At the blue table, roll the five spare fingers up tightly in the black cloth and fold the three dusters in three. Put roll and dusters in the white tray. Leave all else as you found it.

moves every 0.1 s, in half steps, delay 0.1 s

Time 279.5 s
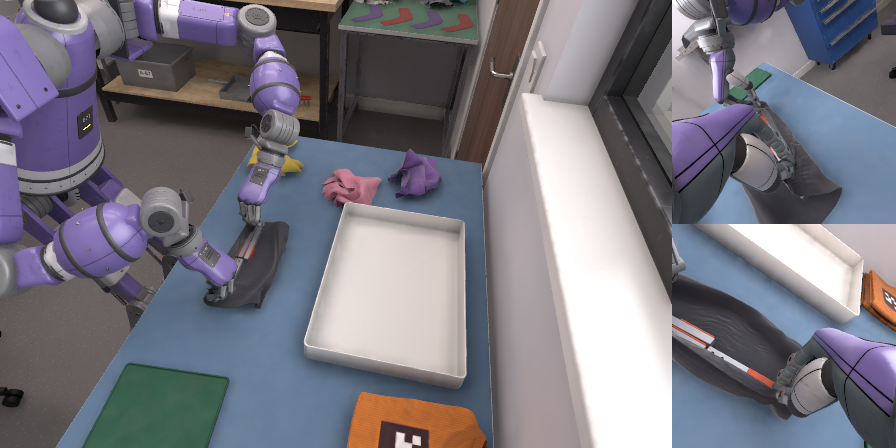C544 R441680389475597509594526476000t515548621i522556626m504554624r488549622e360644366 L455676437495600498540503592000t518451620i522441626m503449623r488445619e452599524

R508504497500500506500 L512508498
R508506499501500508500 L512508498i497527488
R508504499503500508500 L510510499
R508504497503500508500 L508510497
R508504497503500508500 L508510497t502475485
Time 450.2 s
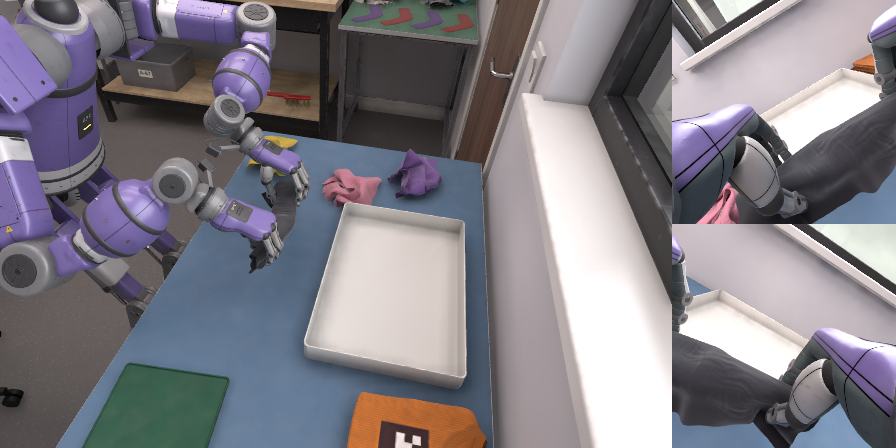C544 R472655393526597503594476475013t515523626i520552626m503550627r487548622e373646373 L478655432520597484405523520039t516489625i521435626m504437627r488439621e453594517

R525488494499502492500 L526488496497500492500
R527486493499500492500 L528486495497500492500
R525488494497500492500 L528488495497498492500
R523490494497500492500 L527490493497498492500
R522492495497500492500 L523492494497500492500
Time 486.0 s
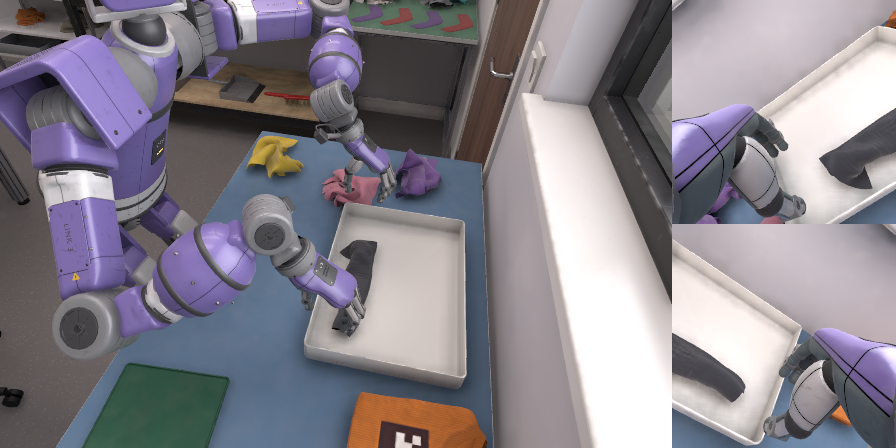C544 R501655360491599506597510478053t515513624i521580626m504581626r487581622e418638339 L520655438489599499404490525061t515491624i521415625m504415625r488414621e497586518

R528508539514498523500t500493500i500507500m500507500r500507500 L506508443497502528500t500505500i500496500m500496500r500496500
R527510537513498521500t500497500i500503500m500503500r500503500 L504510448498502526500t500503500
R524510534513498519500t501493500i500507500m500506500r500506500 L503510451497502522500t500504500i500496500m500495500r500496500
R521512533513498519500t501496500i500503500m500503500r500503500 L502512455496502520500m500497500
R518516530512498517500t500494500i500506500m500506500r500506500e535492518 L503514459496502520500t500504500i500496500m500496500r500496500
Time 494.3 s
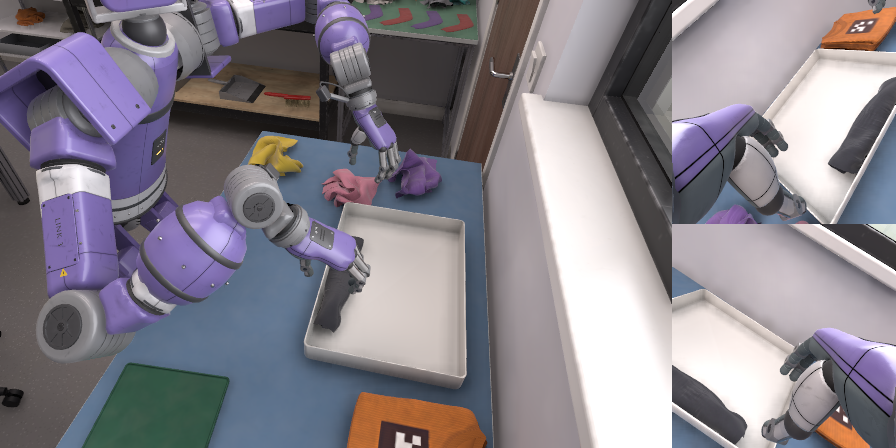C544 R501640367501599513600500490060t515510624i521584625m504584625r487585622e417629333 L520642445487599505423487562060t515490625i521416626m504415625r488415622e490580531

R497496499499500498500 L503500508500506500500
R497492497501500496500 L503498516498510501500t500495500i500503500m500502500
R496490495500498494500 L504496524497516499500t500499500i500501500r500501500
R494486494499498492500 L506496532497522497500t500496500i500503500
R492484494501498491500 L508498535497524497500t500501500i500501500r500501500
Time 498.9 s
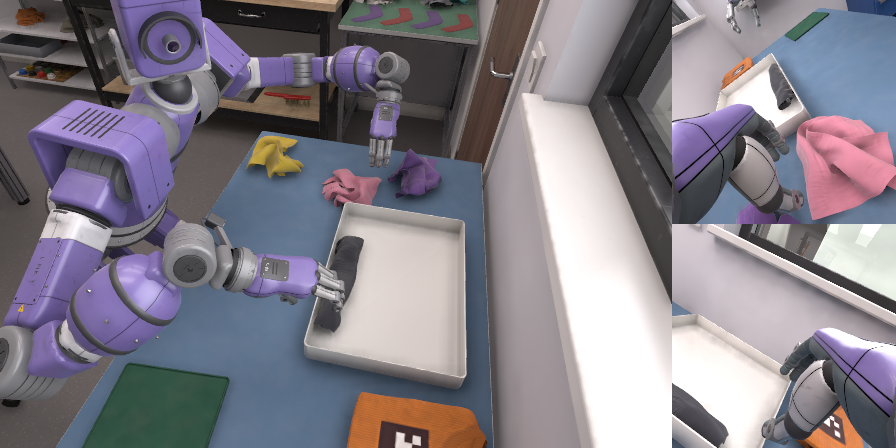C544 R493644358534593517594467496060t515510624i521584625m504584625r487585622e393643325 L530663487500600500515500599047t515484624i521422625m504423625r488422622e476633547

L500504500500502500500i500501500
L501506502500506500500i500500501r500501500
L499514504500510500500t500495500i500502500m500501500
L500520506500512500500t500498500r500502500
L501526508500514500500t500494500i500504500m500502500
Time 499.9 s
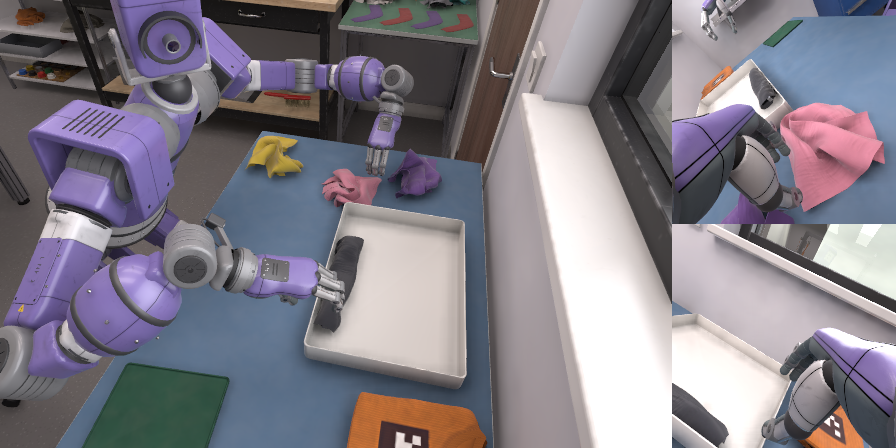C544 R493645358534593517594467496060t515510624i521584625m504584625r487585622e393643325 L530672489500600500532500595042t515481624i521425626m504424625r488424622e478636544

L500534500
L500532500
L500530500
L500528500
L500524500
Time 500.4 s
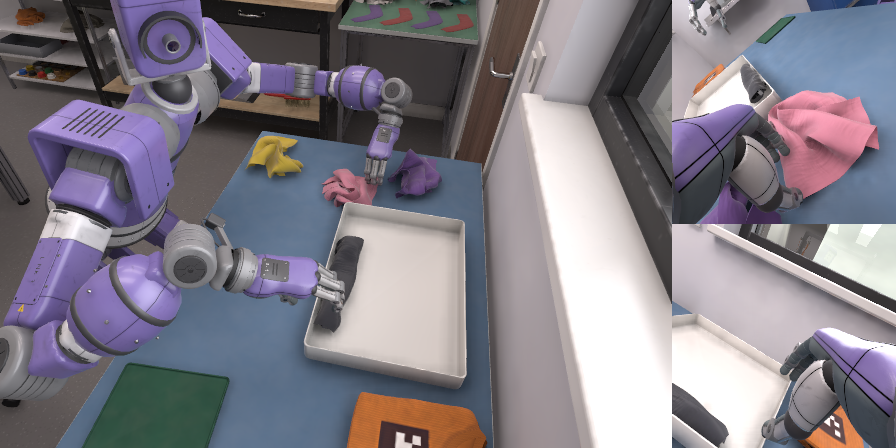C544 R493645358534593517594467496060t515510624i521584625m504584625r487585622e393643325 L530681489500600500533500594042t515482624i521424626m504424625r488424622e477639543

L500520500
L500514500
L500512500
L500508500
L500506500i500501500
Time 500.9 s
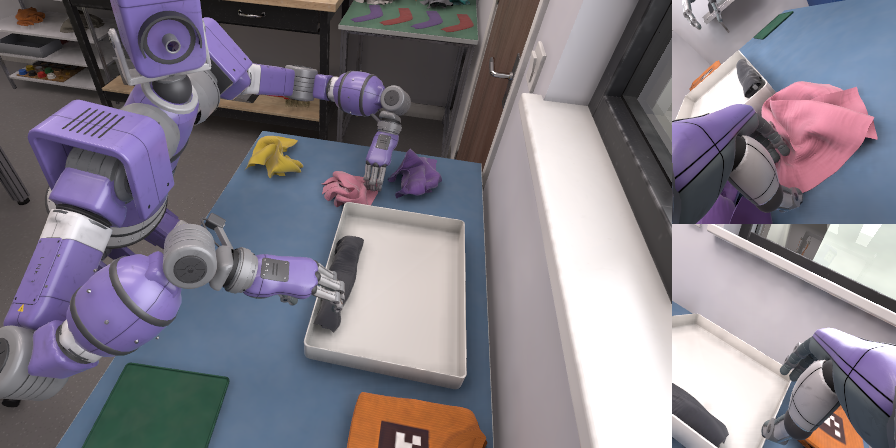C544 R493645358534593517594467496060t515510624i521584625m504584625r487585622e393643325 L530686490500600500533500594042t515482624i521424626m504424625r488424622e477641543

hold
hold
hold
Li500501499
hold
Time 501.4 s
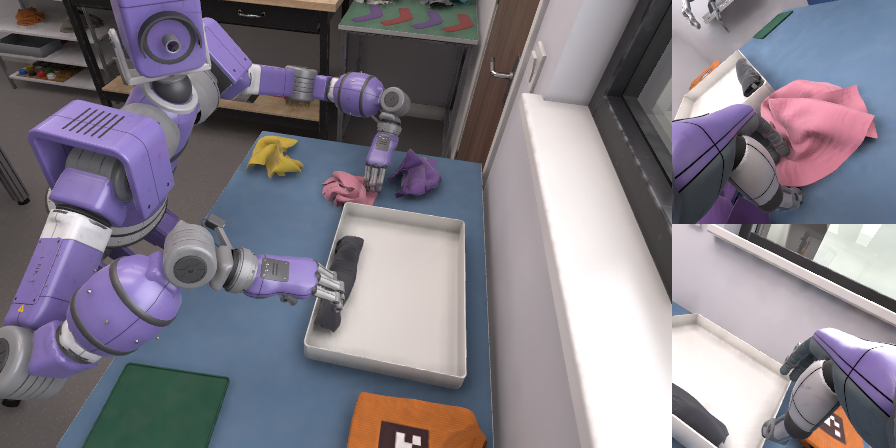C544 R493645358534593517594467496060t515510624i521584625m504584625r487585622e393643325 L530686489500600500533500594042t515482624i521425625m504424625r488424622e476641543

hold
Li500499500m500501500
hold
L500502500m501501500
L500504500
hold
L500504500t500496500i500503500m500504500r500504500
L499504498t500495500i500504500m500505500r500505500
L497504497t500495500r500505500
L497504497t500496500i500504500m500505500r500505500
L499504496t500496500m500505500r500505500
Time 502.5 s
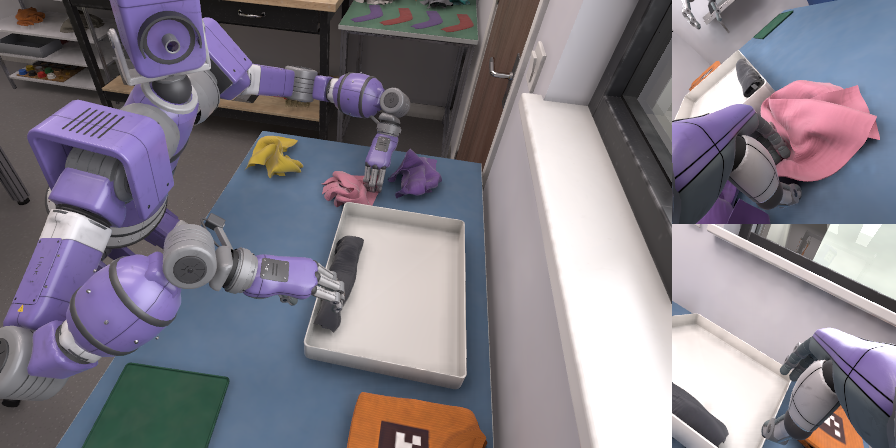C544 R493645358534593517594467496060t515510624i521584625m504584625r487585622e393643325 L530687489500600499533500594034t515477624i521429625m504427625r488429622e476641543

L498504494t500496500i500503501m500505500r500505500
L498504494t500495500i500503500m500505500r500505500
L499504496t500495500i500504500m500505500r500505500
L497504497t500495500i500505500m500505500r500505500
L496504495t500495500m500505500r500505500
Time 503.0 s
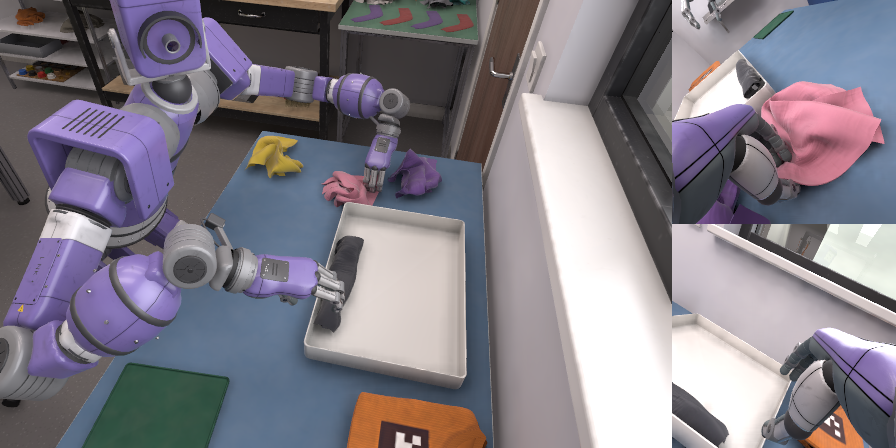C544 R493645358534593517594467496060t515510624i521584625m504584625r487585622e393643325 L529686487500600500533500594023t515471625i521434625m504433625r488437622e477642542

L498506494t500494500i500504500m500505500r500505500
L498506494t500494500i500505500m500505500r500505500
L498506494t500493499i500505500m500505500r500505500
L497506492t500491499i500505500m500505500r500505500
L497504492t500490499i500505500m500505500r500505500
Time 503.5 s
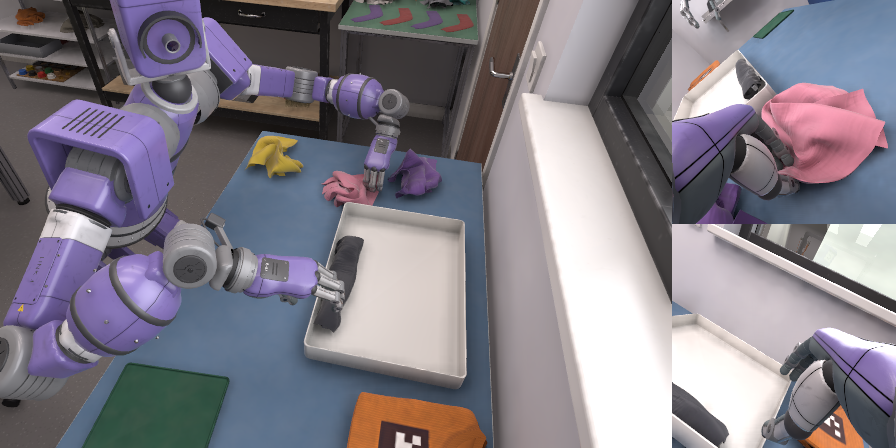C544 R493645358534593517594467496060t515510624i521584625m504584625r487585622e393643325 L529686486500600500533500594013t515469626i521441625m504440626r488445622e477642542

L498504494t500491499i500505500m500505500r500505500
L499504496t500492499i500505500m500505500r500505500
L499504498t500492499i500506500m500505500r500504500
Li500506499m500506500
L500506500t500495499i500502499m500506499
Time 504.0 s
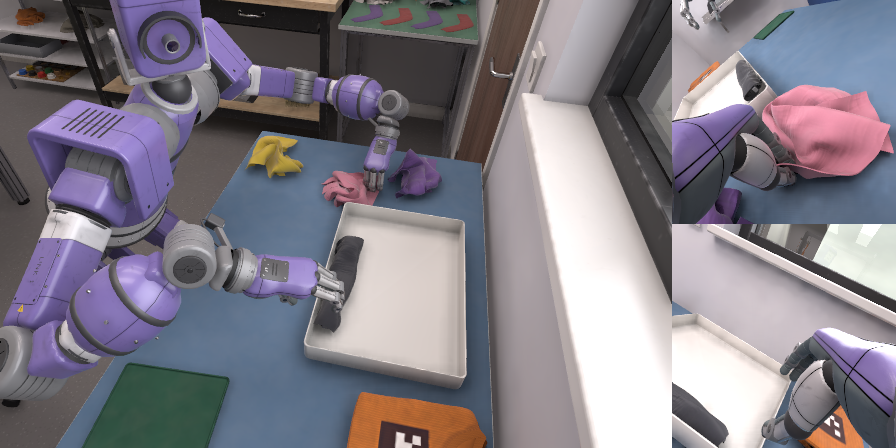C544 R493645358534593517594467496060t515510624i521584625m504584625r487585622e393643325 L529686485500600500533500594000t515460625i521446626m504447626r488452622e477642542

Li499504499
L501506502t502480492i498513495m500506496
L501504504t504467483i498522490m501510494
Lt506459477i497526487m501512493
Li498526487
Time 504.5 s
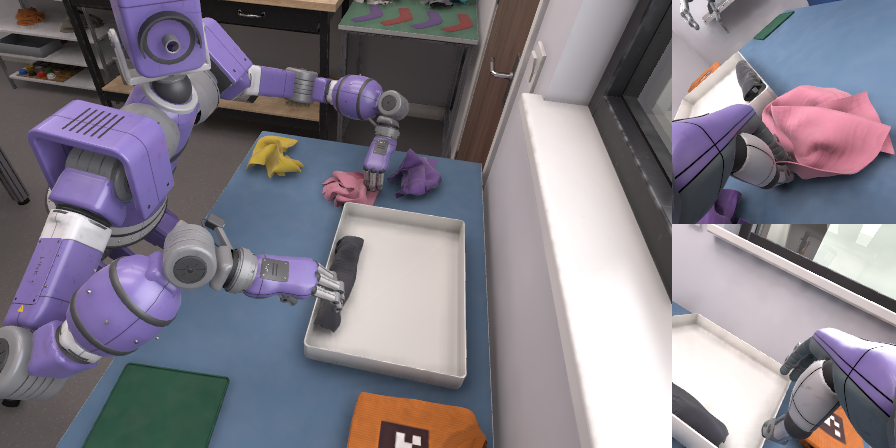C544 R493645358534593517594467496060t515510624i521584625m504584625r487585622e393643325 L528686485500600500534500594000t513457624i520448626m504448626r488453622e477642542

L501504502t507462478
hold
hold
hold
L501502502
L501500502
L501498502
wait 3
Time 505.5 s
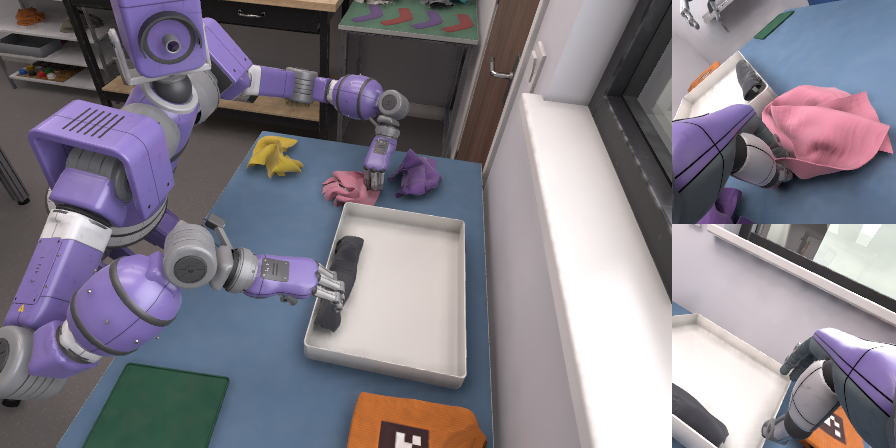C544 R493645358534593517594467496060t515510624i521584625m504584625r487585622e393643325 L529686485500600500533500594000t513455624i522448626m501449625r488453622e477642542

R502500506502500499500 L500494500
R504500511504500501500 L498484501500498500500
R504498520509500503500 L497470499500494500500
R507496527512502504500 L497458499500490500500
R509496533515502506500 L497446499500488500500
R510496537516502505500 L498442501501486502500
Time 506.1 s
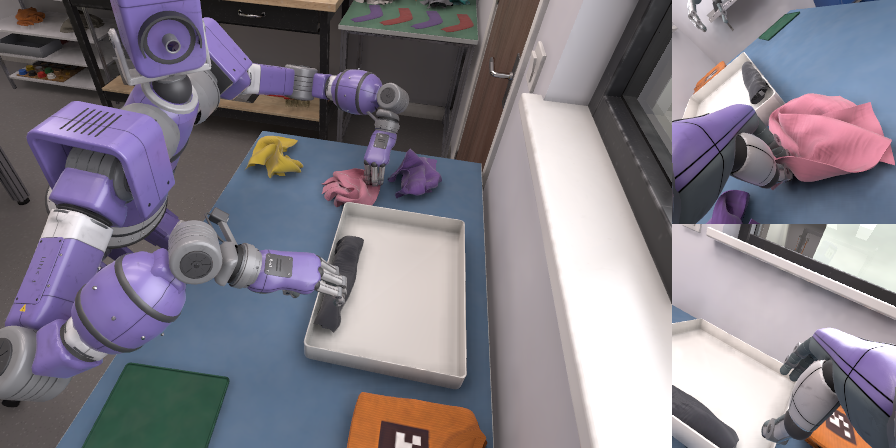C544 R494644362532592522595469493060t515510624i521584625m504584625r487585622e395642324 L528680485500600500529500596000t513455624i522448626m501449625r488453622e476640544

R511498539516502505500 L496442499499486503500
R510498537515502506500 L496444499498486501500
R508498531515502506500 L496452501500484500500
R508500529514502504500 L497456499500484500500
R507502527514500504500 L497456499498484501500
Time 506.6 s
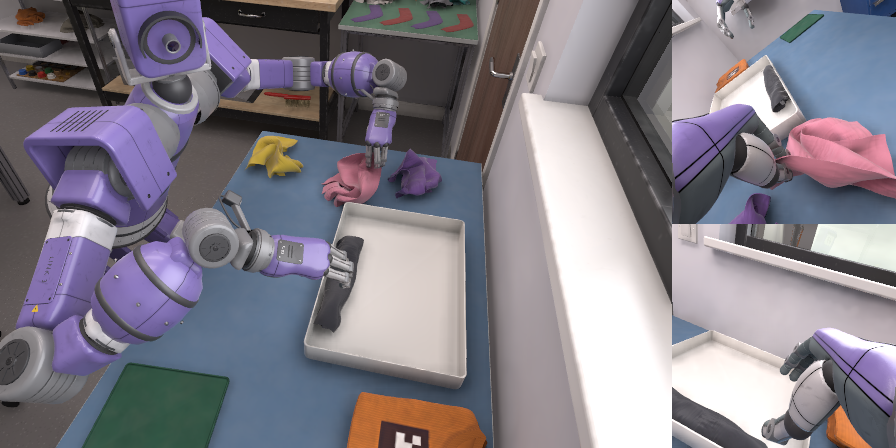C544 R497643372528590534596475488060t515510624i521584625m504584625r487585622e402640323 L527666485500600500516500599000t513455624i522448626m501449625r488453622e475635547

R506502525512500504500 L497458499498482501500
R506502523511502503500 L497462499497480499500
R506502523511502503500 L497464499496480499500
R507502521511502503500 L495466497494482500500
R506504519509502503500 L497466497494480500500
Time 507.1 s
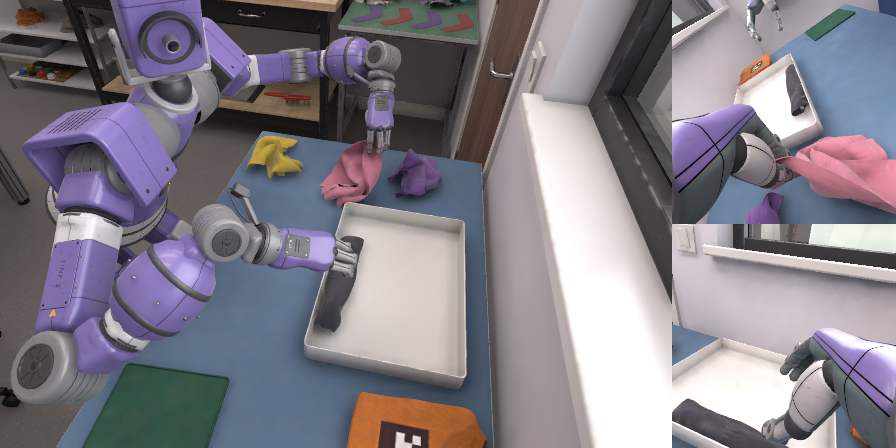C544 R498644379526586544597480484060t515510624i521584625m504584625r487585622e407644324 L526655484500600498500502600000t513455624i522448626m501449625r488453622e473631550

R506504517509502503500 L497468497496480499500
R504504518509502503500 L497470497496480499500
R504504518511502501500 L497468497493480498500
R504504520511500501500 L497470497493478498500
R504504520509500501500 L497470497493478498500
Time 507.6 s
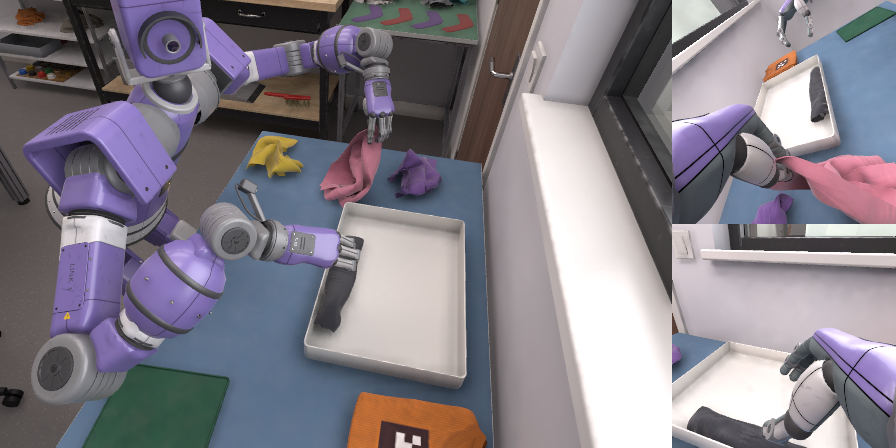C544 R500645384524582552597484480060t515510624i521584625m504584625r487585622e411648326 L526646483502600493481507598000t513455624i522448626m501449625r488453622e470627553

R506504517509502501500 L497470497494480500500e485478513
R506504519509502503500 L497470497494480500500
R504504520509500503500 L497470497495480497500
R504504520509500501500 L499470496495480497500
R505506522511500501500 L499468496496480499500
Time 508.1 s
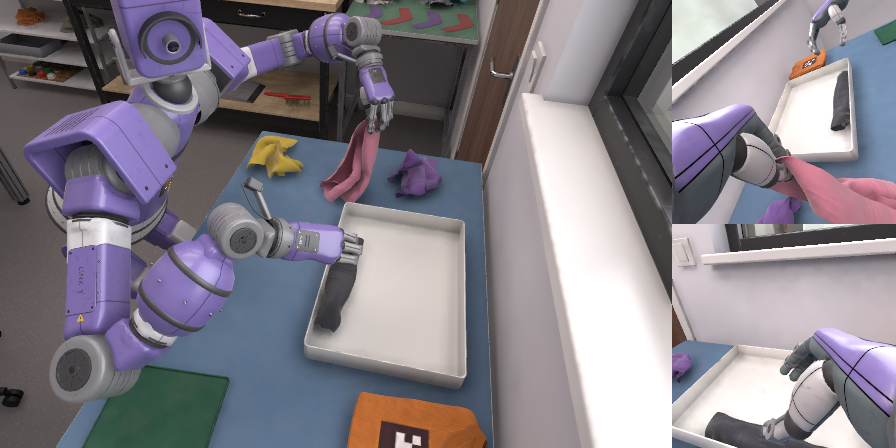C544 R501646390523578559597487478060t515510624i521584625m504584625r487585622e414652329 L525638482505599488463513592000t513455624i522448626m501449625r488453622e466622557

R505506522511500501500 L499468496496480499500
R505506522511502503500 L499468496497480497500
R506504523511502503500 L498468494497480497500
R506504523511500501500 L500468494497480499500
R507504521509500501500 L502470493497480499500
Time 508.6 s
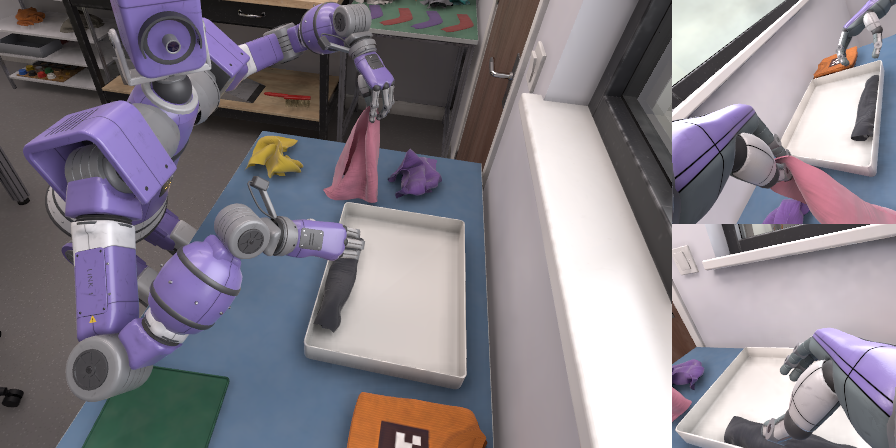C544 R502647396523572566597491476060t515510624i521584625m504584625r487585622e417657332 L525629481509599486446516583000t513454624i522448626m501449625r488453622e465619558

R506506523509500501500 L501468491497480497500
R506506523511500501500 L499468492497480497500
R506506523511500501500 L500470494497482497500
R506506523511500503500 L502470493497482497500
R506506523511500501500 L503470491497480497500
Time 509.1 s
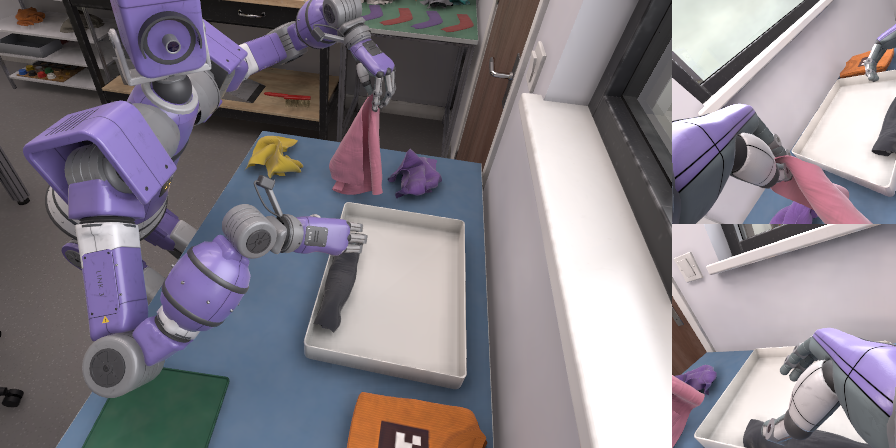C544 R504648402522566572597494476060t515510624i521584625m504584625r487585622e419661337 L525621479513598485433520571000t513454624i522448626m501449625r488453622e468618556

R506506523511500501500 L503468491497478497500
R506506523511500501500 L503470491497480497500
R506506525511500501500 L503470491497480497500
R506506525511500501500 L503470491499480496500
R506504523509500501500 L503472491499482496500
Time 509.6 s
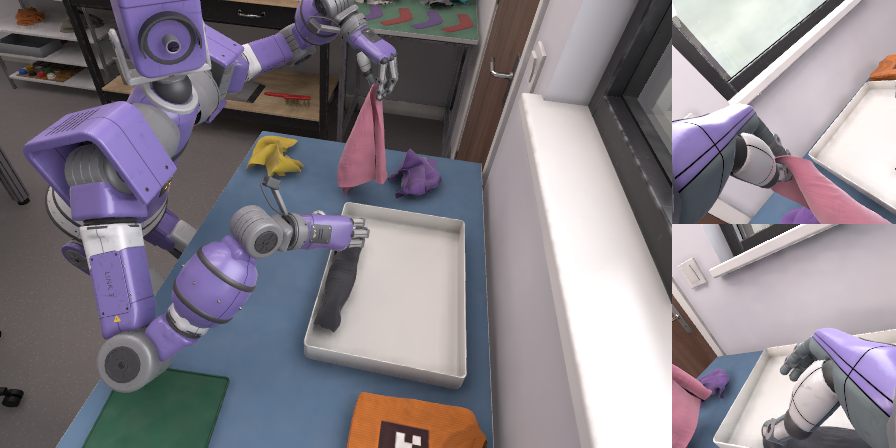C544 R506649409521558579597497476060t515510624i521584625m504584625r487585622e421666342 L526613477519597486422524557000t513454624i522448626m501449625r488453622e474617552

R506504519508500499500 L504478492499484498500
R504504511506500500500 L503484495499488498500
R501504508 L501490496499494498500
hold
hold
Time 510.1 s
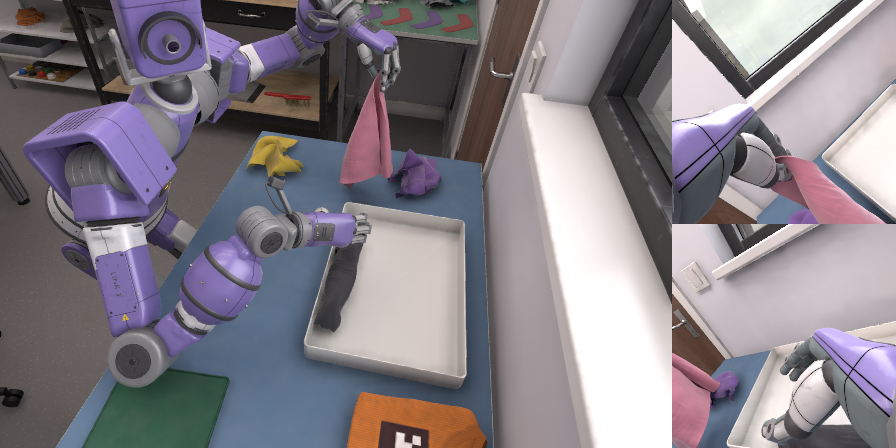C544 R507650414521553582597499476060t515510624i521584625m504584625r487585622e422669345 L527607475523597487416526547000t513454624i522448626m501449625r488453622e479616548

L500500500
hold
hold
hold
hold
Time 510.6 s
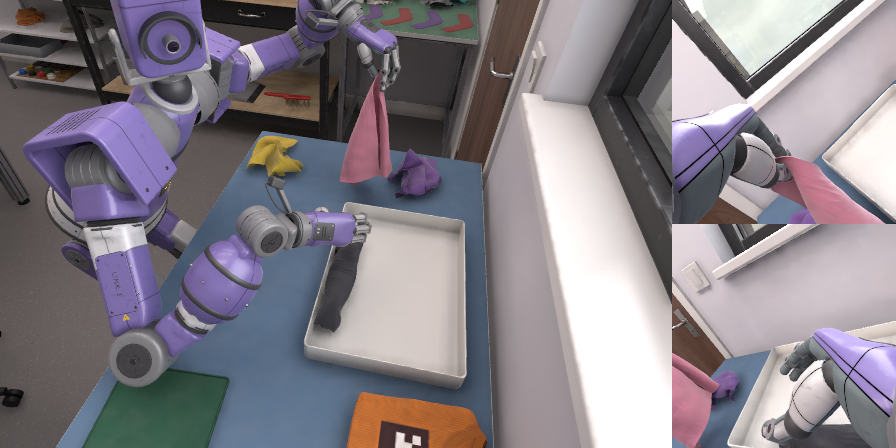C544 R507650414521553582597499476060t515510624i521584625m504584625r487585622e422669345 L527607475523597487416526547000t513454624i522448626m501449625r488453622e479616548

hold
hold
hold
hold
hold
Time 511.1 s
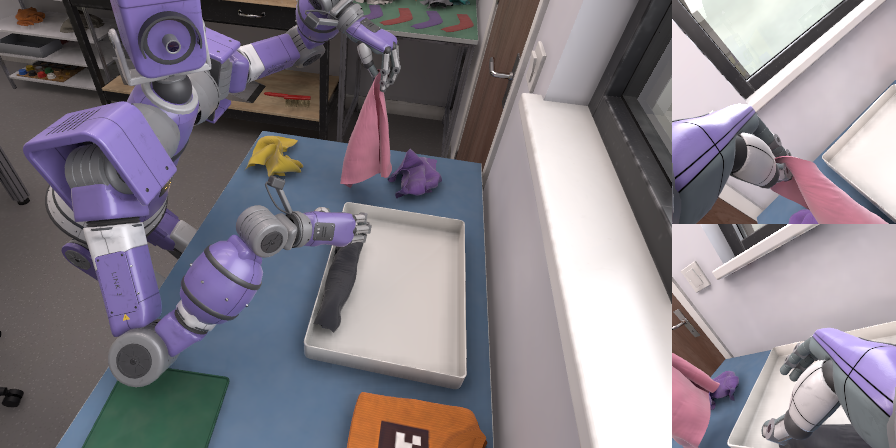C544 R507650414521553582597499476060t515510624i521584625m504584625r487585622e422669345 L527607475523597487416526547000t513454624i522448626m501449625r488453622e479616548

hold
hold
hold
hold
hold
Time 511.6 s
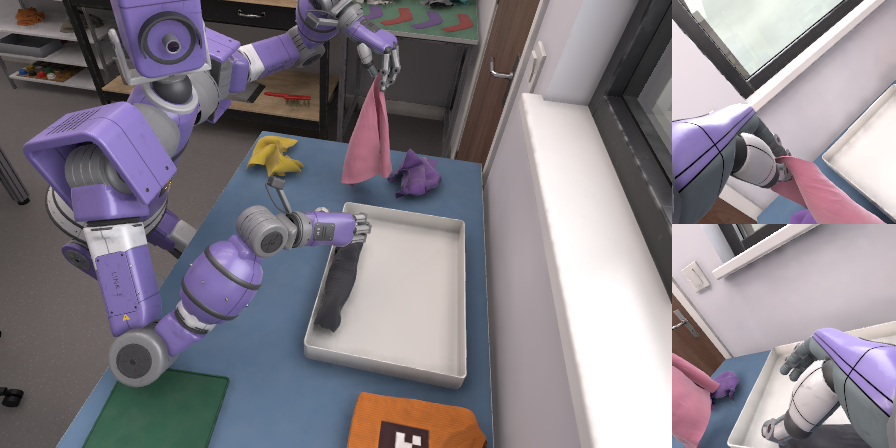C544 R507650414521553582597499476060t515510624i521584625m504584625r487585622e422669345 L527607475523597487416526547000t513454624i522448626m501449625r488453622e479616548

hold
hold
hold
hold
hold
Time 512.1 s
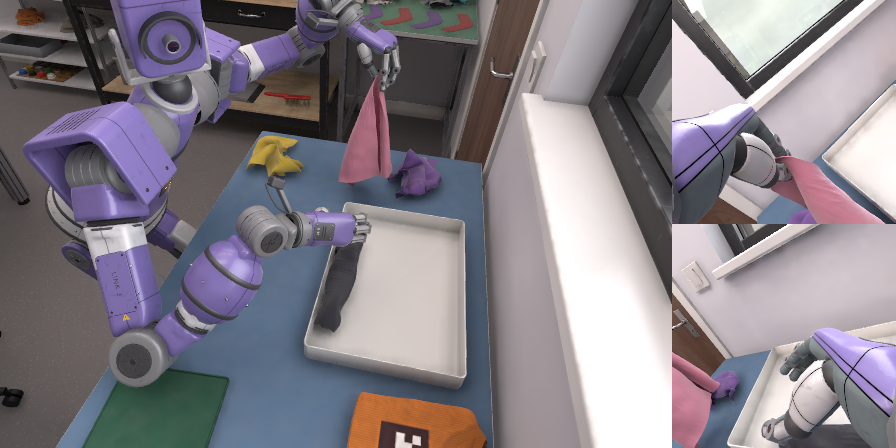C544 R507650414521553582597499476060t515510624i521584625m504584625r487585622e422669345 L527607475523597487416526547000t513454624i522448626m501449625r488453622e479616548

hold
hold
hold
L500498500500504500500
L499498503500510500500
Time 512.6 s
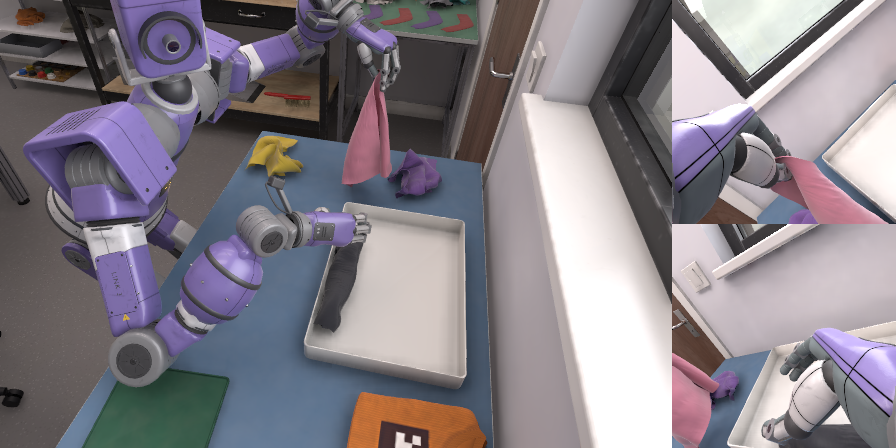C544 R507650414521553582597499476060t515510624i521584625m504584625r487585622e422669345 L527607475523597487416526547000t513454624i522448626m501449625r488453622e479616548

L499498503500512500500
L499498503500516500500
L499498503500518500500
L499498503498518501500
L498496501498518501500
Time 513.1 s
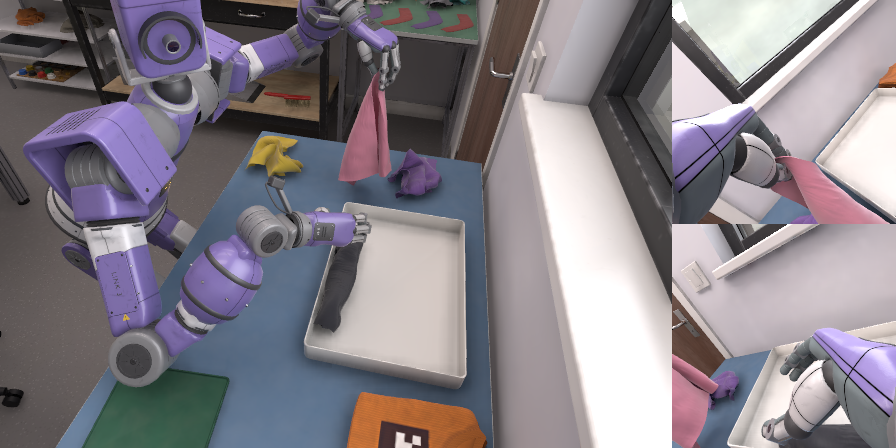C544 R507650414521553582597499476060t515510624i521584625m504584625r487585622e422669345 L526607475521597485422526557000t513454624i522448626m501449625r488453622e478616549

L498496501500520500500
L499498503500520500500
L499498503500518500500
L499496503500518500500
L496496501500520500500e500500500
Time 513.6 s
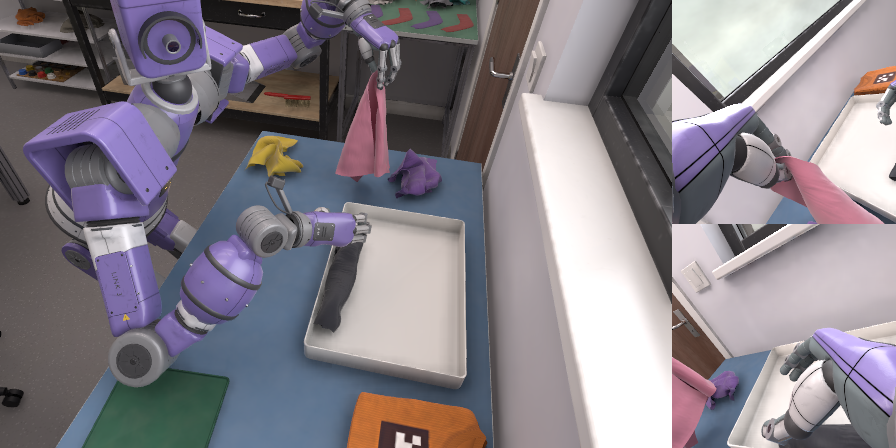C544 R507650414521553582597499476060t515510624i521584625m504584625r487585622e422669345 L526606476518597481433526570000t513454624i522448626m501449625r488453622e477617550

L498498501500520500500
L499498503500518500500
L499498503500520500500
L498498501500520500500
L498498501500520500500
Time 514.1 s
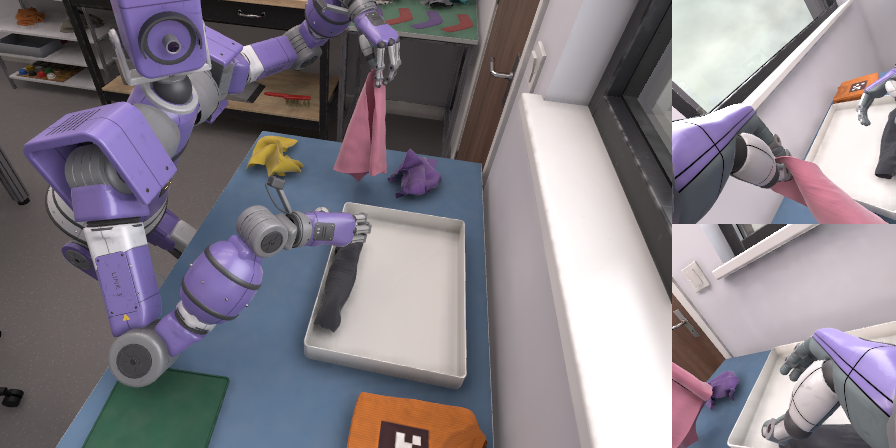C544 R507650414521553582597499476060t515510624i521584625m504584625r487585622e422669345 L525605476514596478447526581000t512454624i522448626m501449625r488453622e478618549

L499496503500518500500
L499496503500518500500
L498498501500520500500
L498498501500520500500
L499498503500520500500
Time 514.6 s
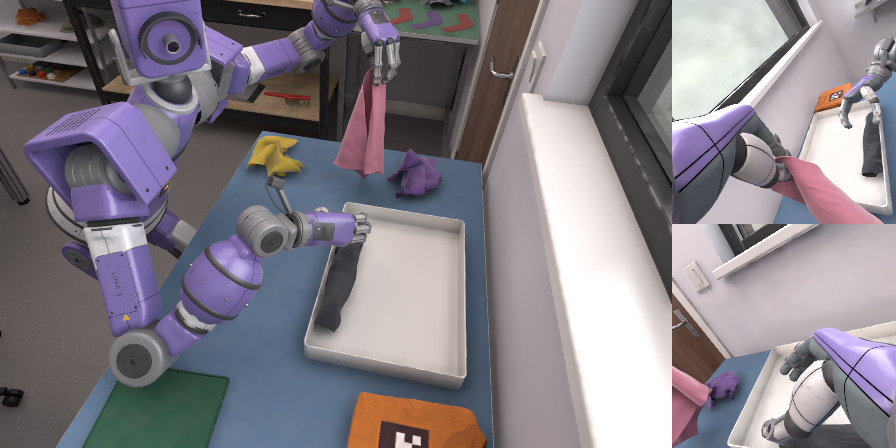C544 R507650414521553582597499476060t515510624i521584625m504584625r487585622e422669345 L524604476510596476462526589000t512454624i522448626m501449625r488453622e480619547

L499496503500518500500
L499496503503518501500
L498498501502520499500
L498498501500520500500
L499498503500518500500
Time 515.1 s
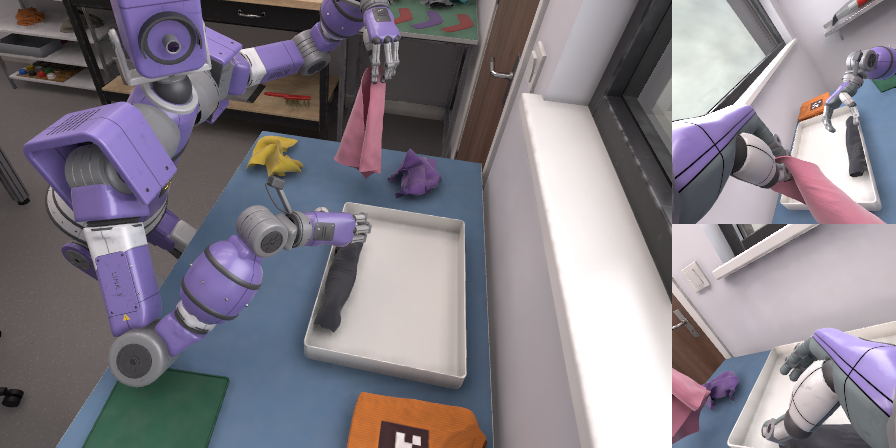C544 R507650414521553582597499476060t515510624i521584625m504584625r487585622e422669345 L524604477506597475479526594000t512454624i522448626m501449625r488453622e484619544

L498496501500520500500
L498498501500520500500
L498498501500520500500
L499496503500518500500
L498496501500518500500
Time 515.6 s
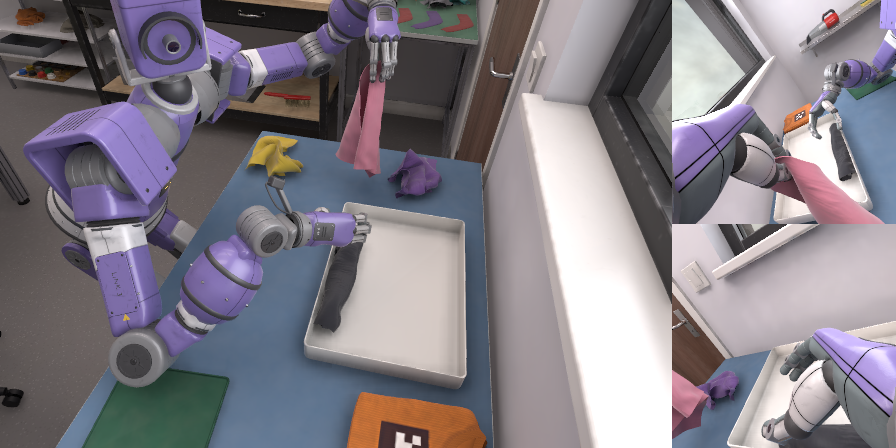C544 R507650414521553582597499476060t515510624i521584625m504584625r487585622e422669345 L523603477501597474496526596000t512454624i522448626m501449625r488453622e487619540

L498498501501518502500
L498498501500518500500
L498498501500516500500
L499498503502510499500e502488499
L500498500500506500500
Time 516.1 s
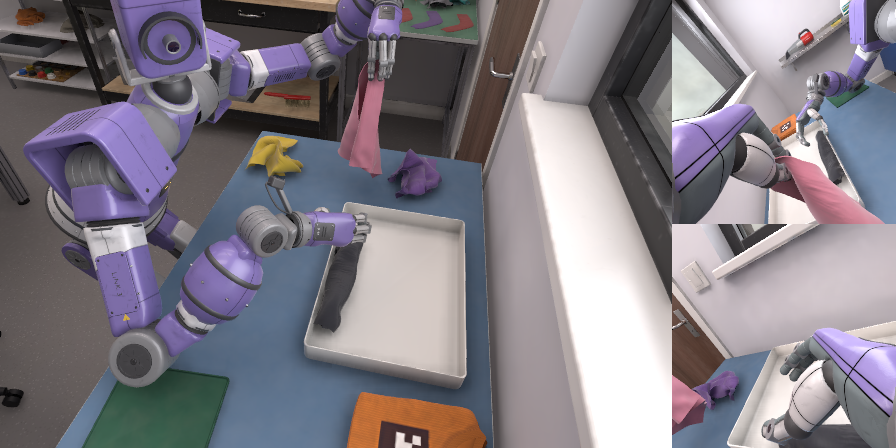C544 R507650414521553582597499476060t515510624i521584625m504584625r487585622e422669345 L522602477497597474512526596000t512454624i522449626m501449625r488453622e491619536

hold
hold
hold
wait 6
R499500492498500501500i500499500r500499500
R496500480494498502500t500502500i500498500m500498500r500497500
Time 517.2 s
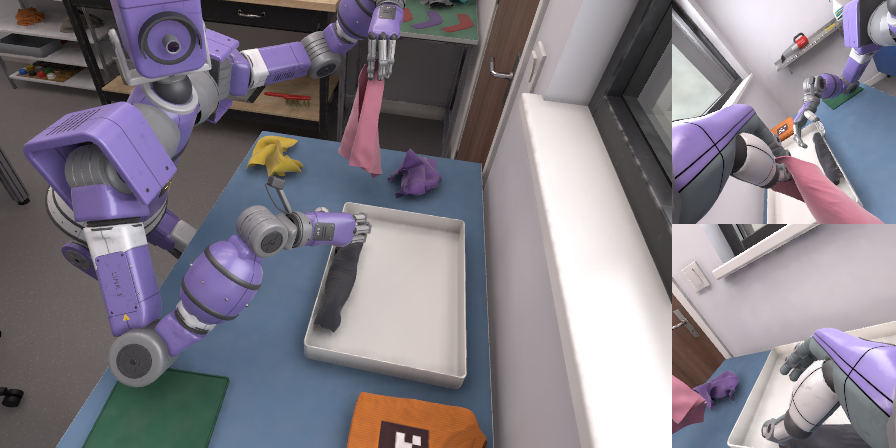C544 R507650414521553582597499476060t515510624i521584625m504584625r487585622e422669345 L522602477496597474514526595000t512454624i522449626m501449625r488453622e490617536

R489502461486496503500t500504500
R486504444480496504500t500502500i500498500m500498500
R479506431475496506500t500502500r500497500
R477508423472496505500t500507500i500495500m500497500r500496500
R474508420472494505500t500503500i500496500m500496500
